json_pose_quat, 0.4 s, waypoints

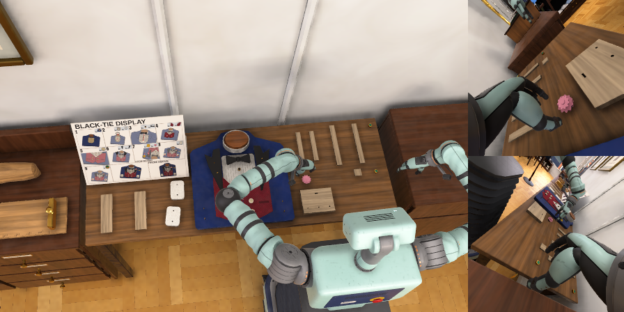R 400 -338 999, -1 0 -100, 20 98 0, 40, tips 13 3 104, 12 76 105, 6 36 63. L 471 50 912, 0 -3 -100, -21 98 -3, 28, tips 13 -12 104, 13 -68 105, 6 -37 62. Base. Camera -230 485 2761, 40 -8 -91, -12 -99 3
{"right": {"position": [0.400, -0.338, 0.999], "rotation": [0.004, -0.103, -0.995, 0.000], "gripper": 0.040, "thumb": [0.013, 0.003, 0.104], "index": [0.012, 0.076, 0.105], "middle": [0.006, 0.036, 0.063]}, "left": {"position": [0.471, 0.050, 0.912], "rotation": [0.001, -0.105, 0.994, -0.013], "gripper": 0.028, "thumb": [0.013, -0.012, 0.104], "index": [0.013, -0.068, 0.105], "middle": [0.006, -0.037, 0.062]}, "base": [0.000, 0.000, 0.000]}

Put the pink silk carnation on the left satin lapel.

{"right": {"rotation": [0.003, -0.103, -0.995, 0.000], "gripper": 0.041, "middle": [0.006, 0.036, 0.062]}, "left": {"position": [0.454, 0.039, 0.908], "rotation": [0.001, -0.122, 0.992, -0.016], "thumb": [0.013, -0.011, 0.104], "index": [0.013, -0.067, 0.106]}}
